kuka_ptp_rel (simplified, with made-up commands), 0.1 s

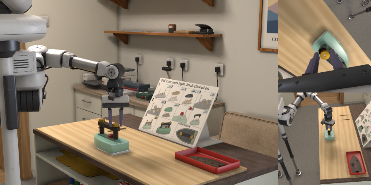R joints -65 109 89 125 74 80 -118, 628 5 136, 0 0 -100, -86 51 0, 32. Torso joints 654. Base. Camera -355 -1483 580, 59 79 -17, 80 -60 0

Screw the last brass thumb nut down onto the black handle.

PTP_REL {A1 0.03, A2 -0.05, A3 0.02, A4 -0.04, A5 0.03, A6 0.03, A7 0.01}
GRIP(16.1)
